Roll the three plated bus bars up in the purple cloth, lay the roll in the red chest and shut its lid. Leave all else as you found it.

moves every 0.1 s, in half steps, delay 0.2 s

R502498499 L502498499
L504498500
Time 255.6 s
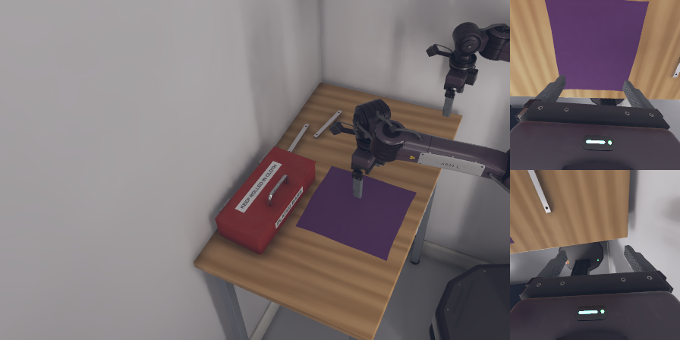C546 R618752539500600500553500585110e693706493 L545750468500600500554500584110e618703425

L510498501 B502502500
L515498503 B505505500
L518500504 B507507501
L519502506 B508508501
L523500506 B508510501
L529498507 B509510500
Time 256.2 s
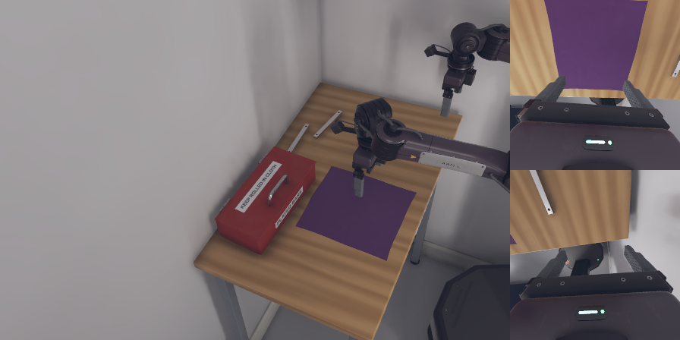C546 R616752539500600500553500585110e691706493 L545749468500600500553500584110e618704424

L531498506 B509510500
L528498505 B509509501
L524498507 B508509501
L521500505 B507507501
L515500503 B505505500
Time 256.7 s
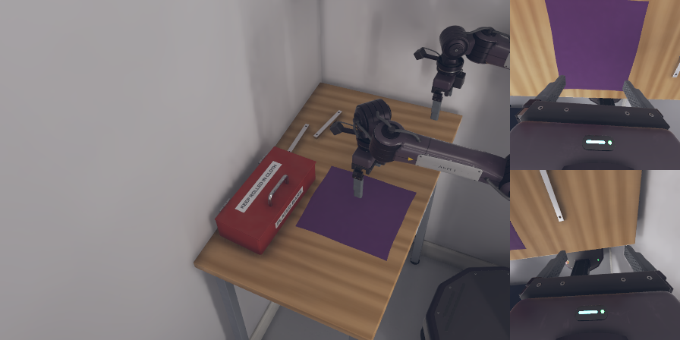C546 R608752537500600500553500585110e684706491 L545749468500600500553500585110e616704422

L510498501 B503503500
hold
hold
hold
hold
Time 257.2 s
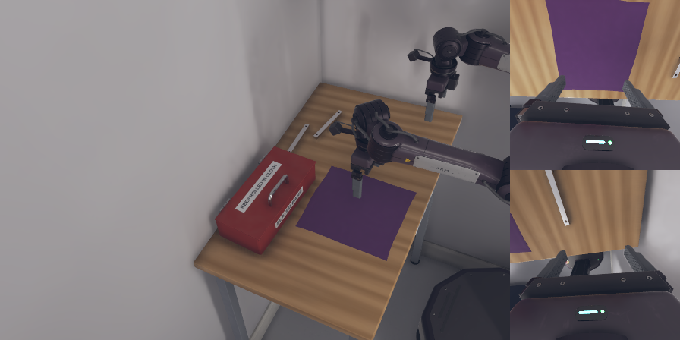C546 R605752536500600500553500585110e680706490 L545750468500600500553500585110e615705420

hold
hold
hold
Le499502489
Le499504482
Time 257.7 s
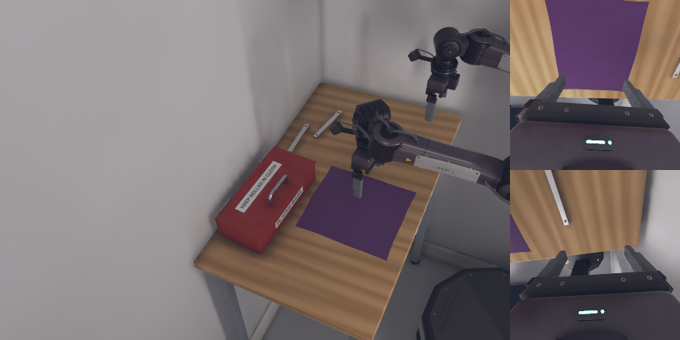C546 R605752536500600500553500585110e680706490 L545750468500600500553500585110e615705420

hold
hold
Le496500493
hold
hold
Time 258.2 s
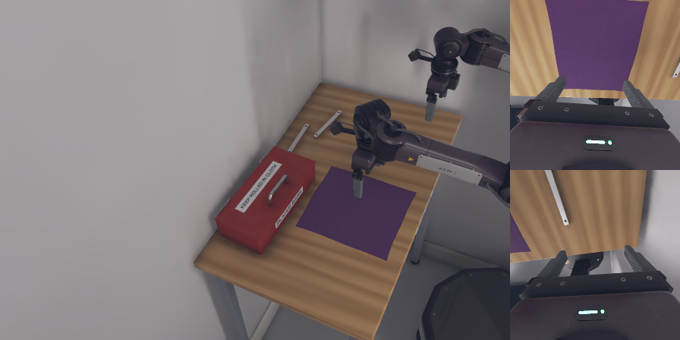C546 R605752536500600500553500585110e680706490 L545750468500600500553500585110e615705418

hold
B504504501
B512512502
B521522503
B530530504
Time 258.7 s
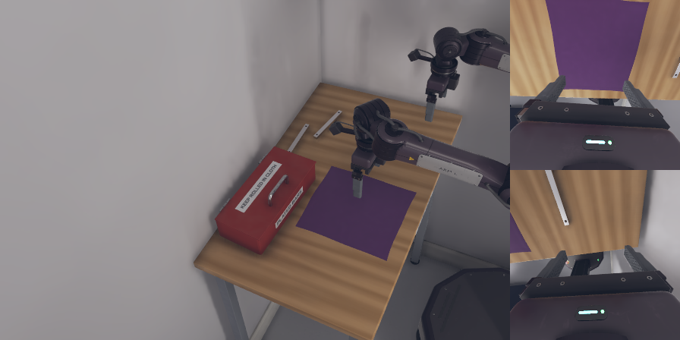C546 R605752536500600500553500585110e679706490 L544749468500600500553500585110e614705417

L490504494 B536537505
B540541506
B542543506
B541542506
B538539506
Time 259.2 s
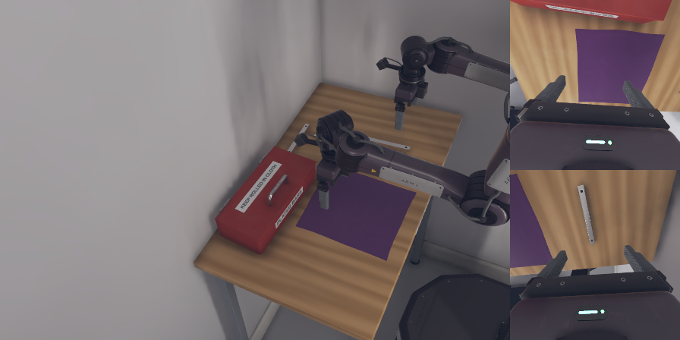C546 R578752529500600500551500586110e655706485 L520750460500600500552500586110e591705410

B533533505
B526526504
B517518502
B508509501
hold
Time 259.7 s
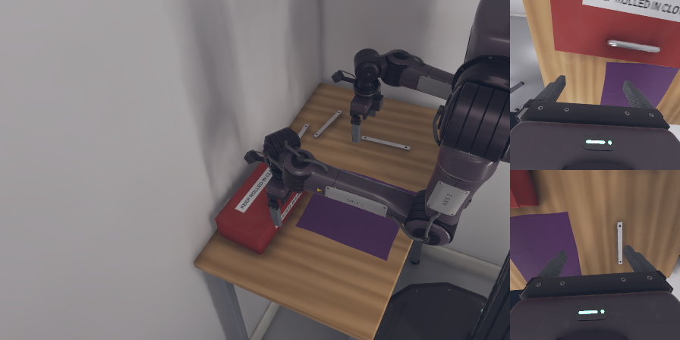C546 R549752520501600500550500587110e627706477 L491750450501600500550500587110e565705402

hold
hold
hold
hold
hold
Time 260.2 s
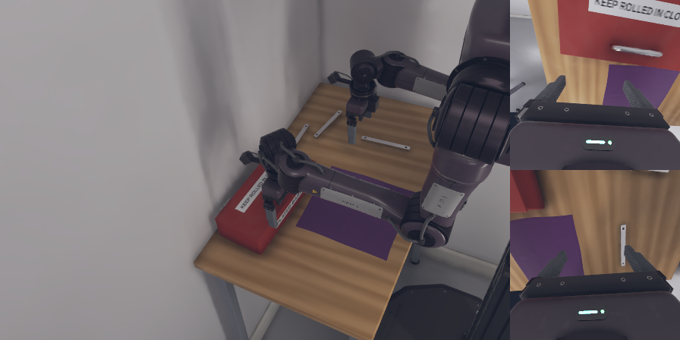C546 R548752519500600500550500587110e624706476 L490749449500600500550500587110e562705401

hold
hold
hold
R512508505500500500460 L507510496501500502460
R520518512500498500460 L510528493502500504460
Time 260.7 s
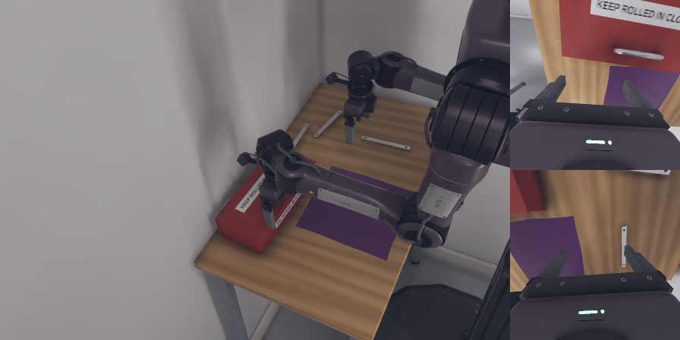C546 R546752519500600500550500587110e624706476 L489750449500600500550500587110e562705401

R538536520500496500460 L517552484503500505460
R554552528500496500500 L524570478505500509500
R567566536501496502460 L528578476506500511500
R576572541501496502460 L527576479507502508460
R567568536500496500462 L521556484506502506460
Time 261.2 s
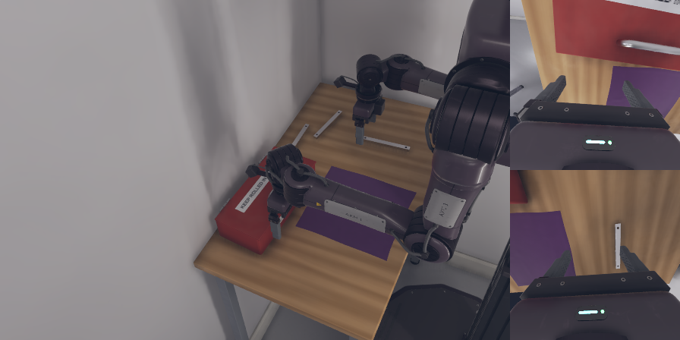C546 R554760524501600500548500588086e629706476 L492761446496600502550500587102e564707390

R550556530500496500500 L511530492503500505461
R531536520 L505514497
R518518508
hold
hold
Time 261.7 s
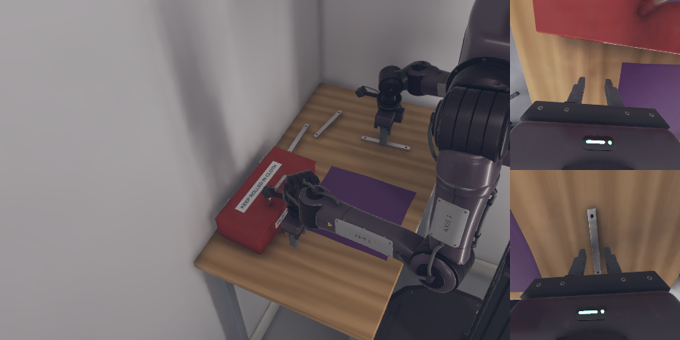C546 R570777533500600500545500590034e638705479 L497774443491599505550500587035e563706377

hold
R502498499500498500500
hold
hold
hold
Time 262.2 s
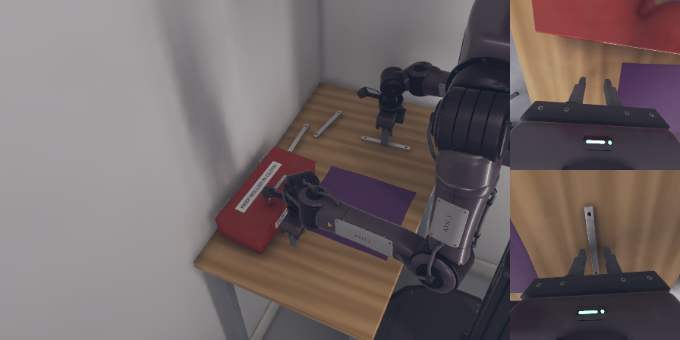C546 R571778533500600500544500590034e638705479 L497774443491599505550500586035e563706377

hold
R501498497 L501498497
L503498496
hold
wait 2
R501502497
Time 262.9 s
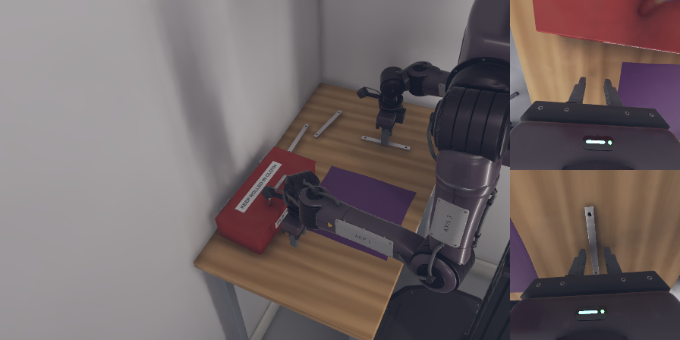C546 R571777533500600500544500590034e638705479 L497774443491599505550500586035e564706377

R501506497
R502508499
R502510499
R499510498
R499510498
R499510498
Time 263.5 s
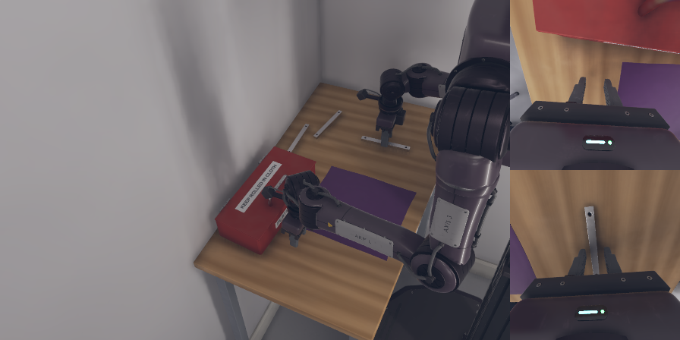C546 R571779532500600500544500590034e639705480 L497774443491599505550500586035e563706377

R502508499
R502508499
R501510497 L502498499
R499510498
R502498499
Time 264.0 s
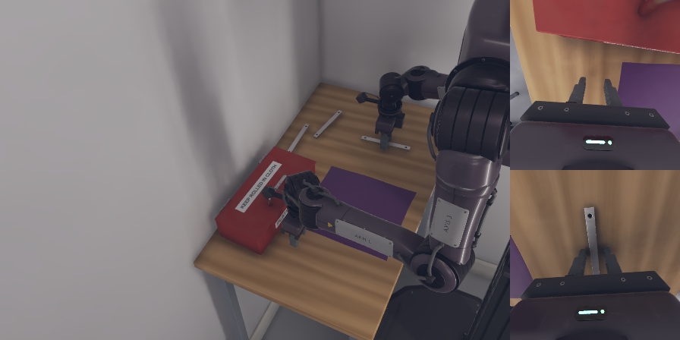C546 R570782532500600500544500590034e639705482 L497774443491599505550500586035e563706377

hold
hold
hold
hold
hold
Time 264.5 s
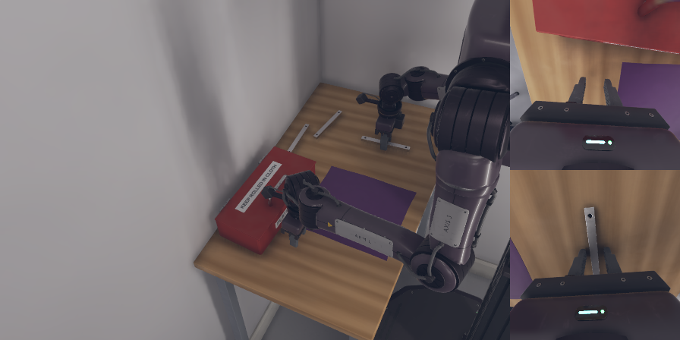C546 R570783532500600500544500590034e639705482 L497774443491599505550500586035e563706377

R499496498501502502500
R499496498503502501466
R499496498
R499498498500500500500
hold
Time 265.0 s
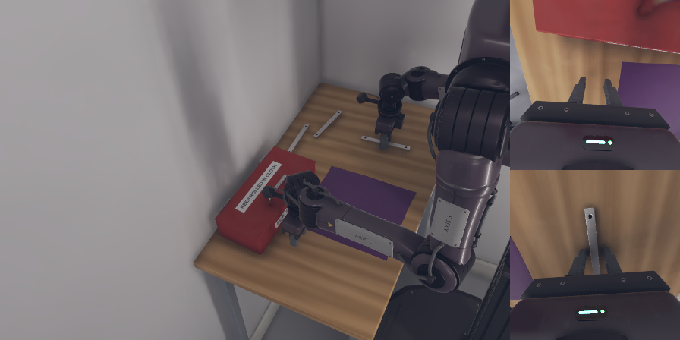C546 R570782532500600501545500589034e640704482 L497774443491599505550500586035e564706377

hold
hold
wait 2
R504490498
R503480496
R495472491500494500500
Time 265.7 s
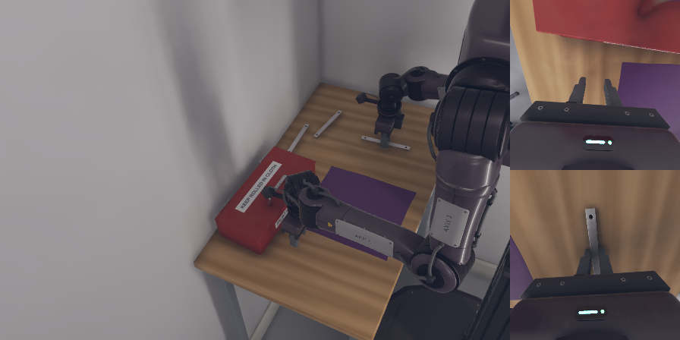C546 R570782532500600501545500590014e640704482 L497774443491599505550500586035e563706377

R487468480500484500500
R476478460500470500500
R466492441500458500500
R456496426500446500500
R451498417500438500500
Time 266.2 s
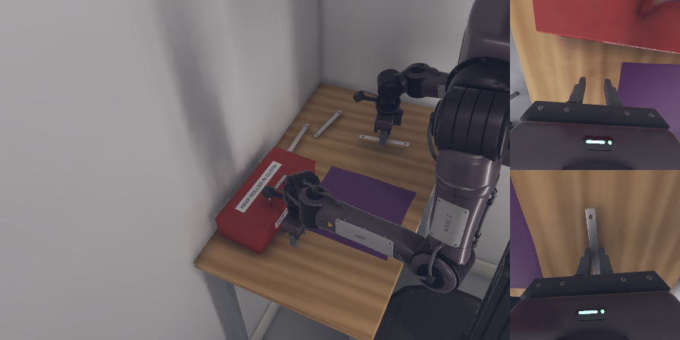C546 R567776527500600500533500594014e639704480 L497774443491599505550500586035e564706377

R449498414500436500500
R448498412500436500500
R448498412500436500500
R448498412498438501500
R448498412498438501500
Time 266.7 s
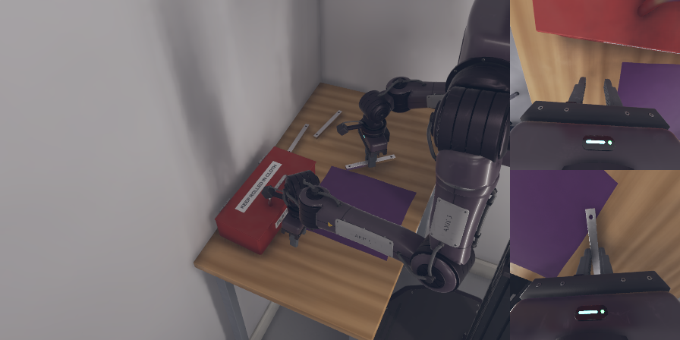C546 R553776505500600501475499597014e637705489 L497774443491599505550500586035e564706377

R447498415500438500500
R451504422500442500500
R459508433498450501500
R474506452498466501500
R487500471500480500500
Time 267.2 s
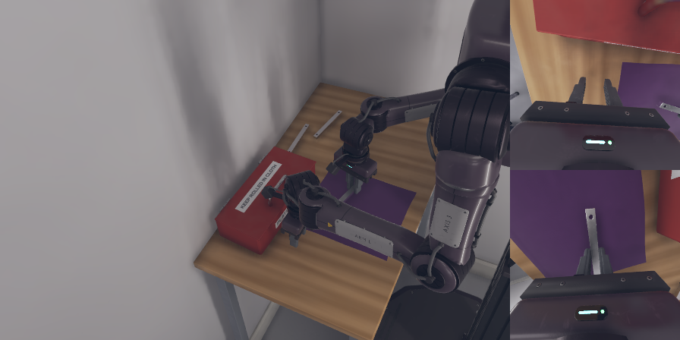C546 R538777482500600501425499566014e621706494 L497774442491599505550500586035e564706377

R495498487500490500500
hold
hold
hold
R502498499
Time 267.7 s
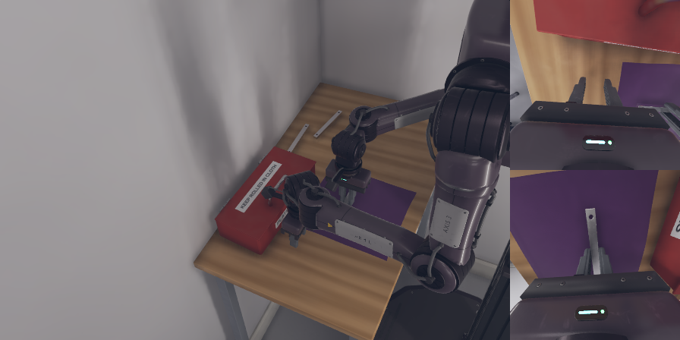C546 R533778475500600501414500550014e615706495 L497774442491599505550500586035e564706377

hold
R503500501
hold
R503498501
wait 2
R503502501
R504508500
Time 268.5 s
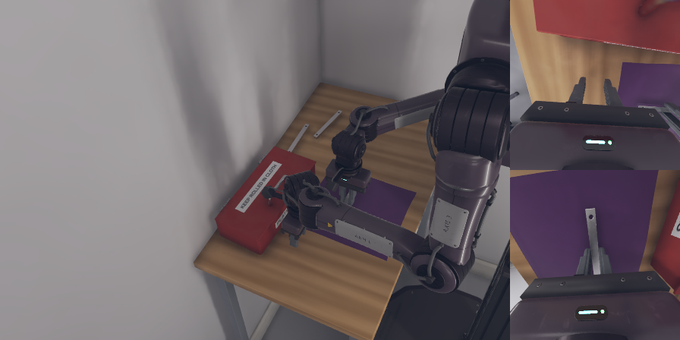C546 R533778475500600501414500551014e615706495 L497774442491599505550500586035e564706377

R504512500498498501500
R504514500
R503510501
R502504499500500500514
hold
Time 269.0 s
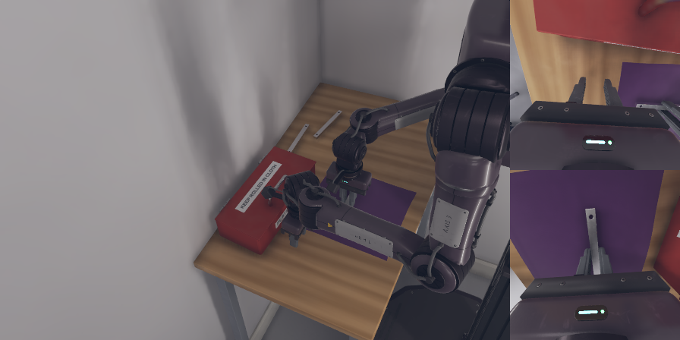C546 R534781475500600500413500550014e615705497 L497774442491599505550500586035e564706377

hold
hold
hold
hold
hold
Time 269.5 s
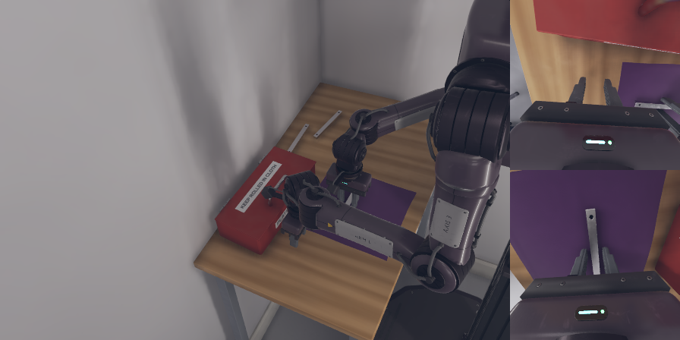C546 R534782474500600500413500550028e614705497 L497774442491599505550500586035e564706377

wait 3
L503498501
hold
L503498501
hold
hold
R503490501
R503478501501500502506
R502468504
R502462512500500500500
R501472536500502500500
R498486560500504500500
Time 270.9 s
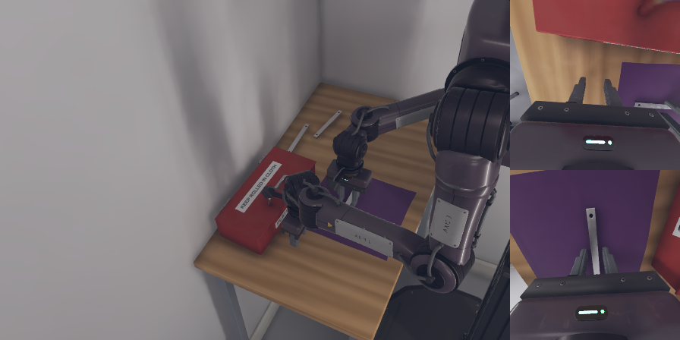C546 R534778475499600500413499550028e616706495 L497774443491599505550500586035e564706377

R495494587500504500500
R494498608500506500500
R495500616500506500500
R494500619500506500500
R492498620502508499500
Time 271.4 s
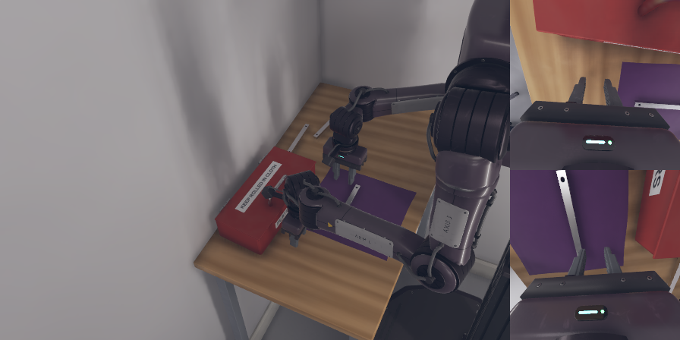C546 R533774494499600500415499553034e616706495 L497774443491599505550500586035e564706377

R494498619502508499500
R494498619500506500500
R494498619500506500500
R494498619501506502500
R494500615501506502500
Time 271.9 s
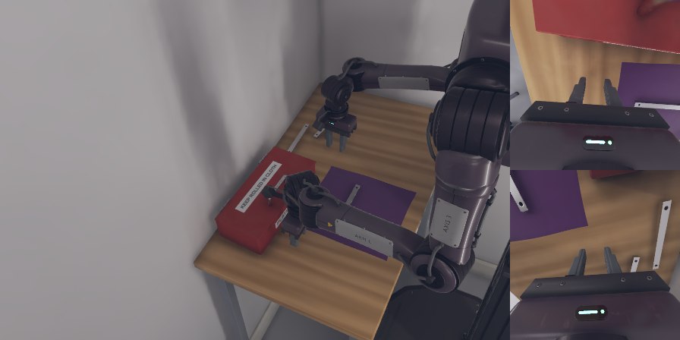C546 R531774528500600499419500558034e609703506 L497774443491599505550500586035e564706377

R496508598502506499500
R496516577502504499500
R497514549
R500506525501502502500
R502500508
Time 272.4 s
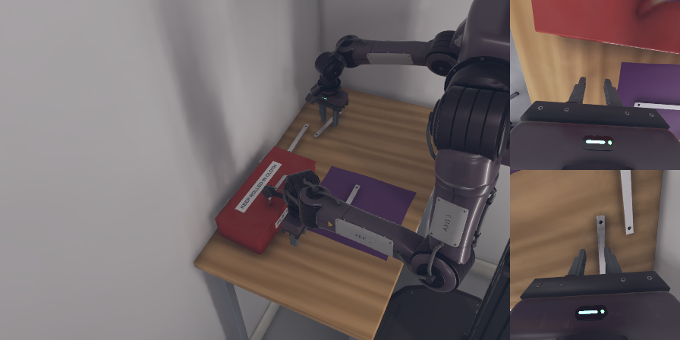C546 R529776557500600499422501563034e601694522 L497773443491599505550500586035e564706377

R503498501
hold
hold
hold
hold
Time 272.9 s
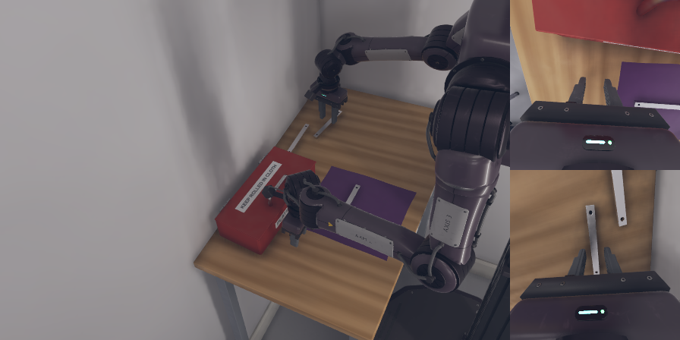C546 R529777561499600500423500563034e599692524 L497773443491599505550500586035e564706377

R502496495
hold
R500498496
hold
hold
hold
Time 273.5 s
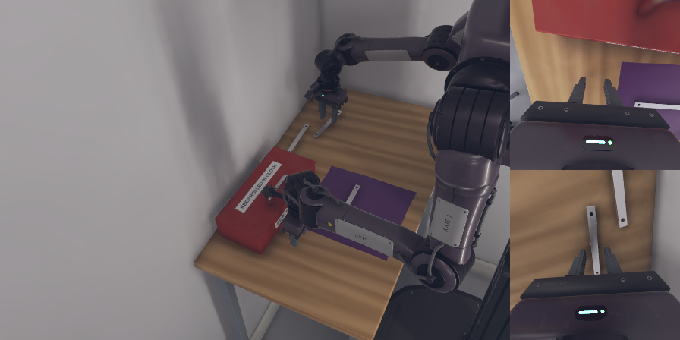C546 R529777560499600500423500563034e600692523 L497773443491599505550500586035e564706377

R502502499
R502508499
R501516497
R501520497502502499500
R501514497
R501506497
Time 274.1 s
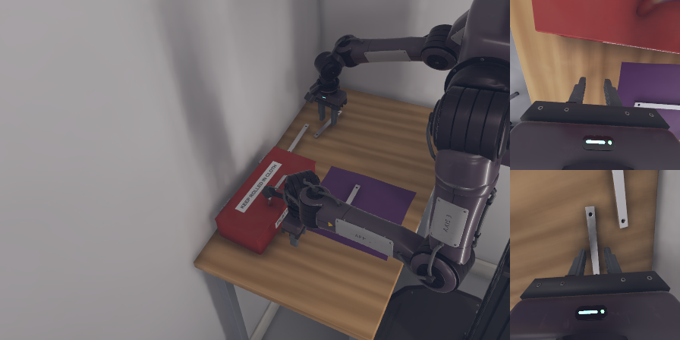C546 R529780560500600500423500563034e599692524 L497773443491599505550500586035e564706377

hold
hold
R504496498500500500466
hold
hold
R501498497
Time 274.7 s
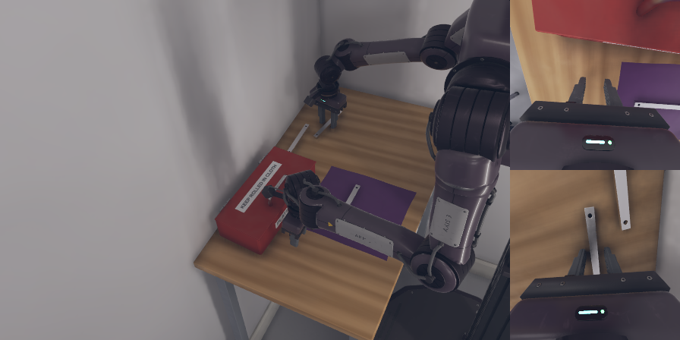C546 R529782560500600500423500564034e598691524 L497773443491599505550500586035e564706377

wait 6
L501500497
hold
hold
L501498497
hold
hold
R501490497
